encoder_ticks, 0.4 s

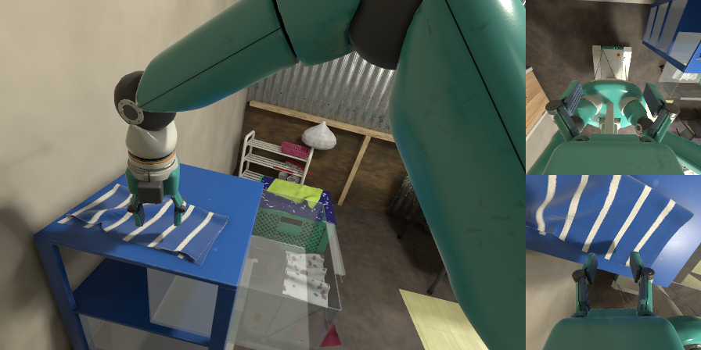R joints 22 26 94 -37 50 68, 483 -461 944, 6 -20 -98, -94 -35 1, 54. L joints -40 33 59 -15 101 39, 439 -7 1212, 0 0 -100, 0 -100 0, 96. Torso joints 544. Camera 298 -130 1257, 3 -88 -47, -97 -13 19
2301,2339,3118,1631,2621,2824,54,1588,2421,2720,1873,3199,2493,96,544

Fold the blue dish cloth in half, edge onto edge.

2370,2289,3179,1724,2617,2888,54,1588,2421,2719,1873,3199,2493,96,544
